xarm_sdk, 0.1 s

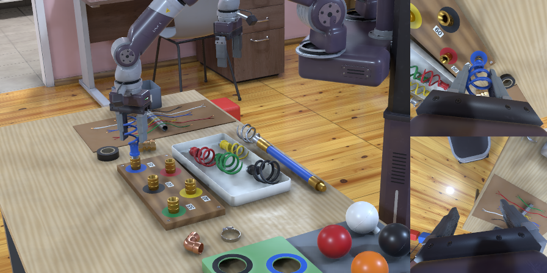R 414 27 177, 0 0 -100, 0 100 0, 94. L 443 529 111, 0 -1 -100, 99 11 0, 44. Camera -514 1854 803, 45 -80 -40, -88 -47 -4
right.set_servo_cartesian([413.6, 26.5, 177.3, -179.9, -0.1, -180.0])
right.set_gripper_position(850)
left.set_servo_cartesian([443.0, 529.5, 110.9, -179.9, 0.4, 96.5])
left.set_gripper_position(400)

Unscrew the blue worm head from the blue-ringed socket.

right.set_servo_cartesian([413.2, 26.8, 177.5, -179.9, -0.1, -180.0])
left.set_servo_cartesian([440.3, 530.9, 110.4, -179.6, -0.1, 127.9])
left.set_gripper_position(337)
